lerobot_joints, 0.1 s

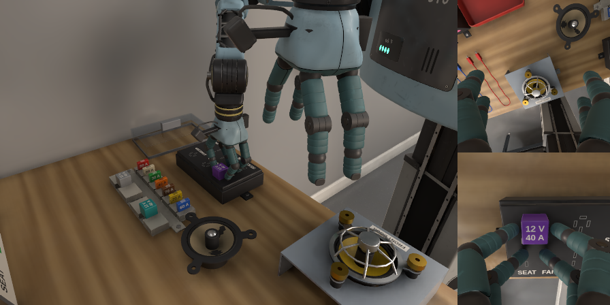R joints 96 44 -123 118 79 -63 141, 385 -159 902, 1 -1 -100, 41 -91 2, 36, tips 19 -24 130, 19 27 131, -19 15 131, -19 -15 131. L joints 113 53 -92 121 -70 97 -20, 377 165 1156, 0 0 -100, 0 -100 0, 112, tips 19 66 131, 19 -66 131, -19 -66 131, -19 66 131. Torso joints 772. Base. Camera 536 452 1328, -21 -83 -52, -97 24 1
{"right_j1.pos": 96.3, "right_j2.pos": 43.5, "right_j3.pos": -123.3, "right_j4.pos": 117.7, "right_j5.pos": 79.1, "right_j6.pos": -63.0, "right_j7.pos": 141.4, "right_grip.pos": 32, "right_thumb_x.pos": 18.8, "right_thumb_y.pos": -24.5, "right_thumb_z.pos": 129.7, "right_index_x.pos": 18.6, "right_index_y.pos": 27.4, "right_index_z.pos": 130.5, "right_middle_x.pos": -18.6, "right_middle_y.pos": 14.6, "right_middle_z.pos": 130.5, "right_ring_x.pos": -18.6, "right_ring_y.pos": -14.6, "right_ring_z.pos": 130.5, "left_j1.pos": 112.5, "left_j2.pos": 52.9, "left_j3.pos": -91.6, "left_j4.pos": 121.5, "left_j5.pos": -69.8, "left_j6.pos": 96.8, "left_j7.pos": -20.4, "left_grip.pos": 100, "left_thumb_x.pos": 18.6, "left_thumb_y.pos": 66.1, "left_thumb_z.pos": 131.0, "left_index_x.pos": 18.6, "left_index_y.pos": -66.1, "left_index_z.pos": 131.1, "left_middle_x.pos": -18.6, "left_middle_y.pos": -66.1, "left_middle_z.pos": 131.1, "left_ring_x.pos": -18.6, "left_ring_y.pos": 66.1, "left_ring_z.pos": 131.0, "t1.pos": 772.4, "forward.pos": 0.0, "left.pos": 0.0, "turn_left.pos": 0.0}

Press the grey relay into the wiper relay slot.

{"right_j1.pos": 98.1, "right_j2.pos": 44.5, "right_j3.pos": -122.1, "right_j4.pos": 118.3, "right_j5.pos": 81.3, "right_j6.pos": -64.6, "right_j7.pos": 140.1, "right_grip.pos": 36, "right_thumb_x.pos": 18.8, "right_thumb_y.pos": -27.0, "right_thumb_z.pos": 130.7, "right_index_x.pos": 18.6, "right_index_y.pos": 26.8, "right_index_z.pos": 131.0, "right_middle_x.pos": -18.6, "right_middle_y.pos": 25.5, "right_middle_z.pos": 131.3, "right_ring_x.pos": -18.6, "right_ring_y.pos": -25.4, "right_ring_z.pos": 131.3, "left_j1.pos": 112.5, "left_j2.pos": 52.9, "left_j3.pos": -91.6, "left_j4.pos": 121.5, "left_j5.pos": -69.8, "left_j6.pos": 96.8, "left_j7.pos": -20.4, "left_grip.pos": 100, "left_thumb_x.pos": 18.6, "left_thumb_y.pos": 66.1, "left_thumb_z.pos": 131.0, "left_index_x.pos": 18.6, "left_index_y.pos": -66.1, "left_index_z.pos": 131.1, "left_middle_x.pos": -18.6, "left_middle_y.pos": -66.1, "left_middle_z.pos": 131.1, "left_ring_x.pos": -18.6, "left_ring_y.pos": 66.1, "left_ring_z.pos": 131.0, "t1.pos": 772.4, "forward.pos": -0.2, "left.pos": -0.1, "turn_left.pos": 0.0}
